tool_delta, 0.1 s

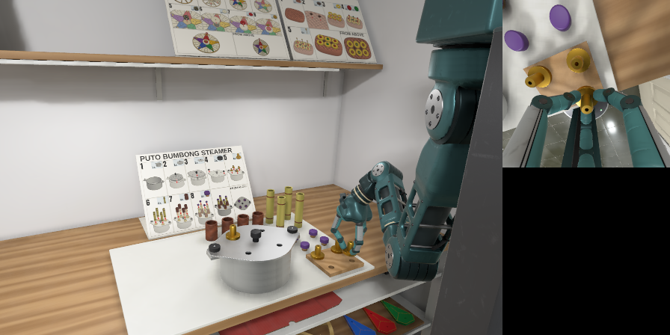R 307 502 900, 0 100 0, 91 0 -41, 25, tips 0 -18 152, 19 11 153, -19 11 153. Base. Camera 573, 1 28 96, 100 -2 0

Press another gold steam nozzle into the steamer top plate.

R490472462500500502485t500527484i466480475m535480474 B500500500
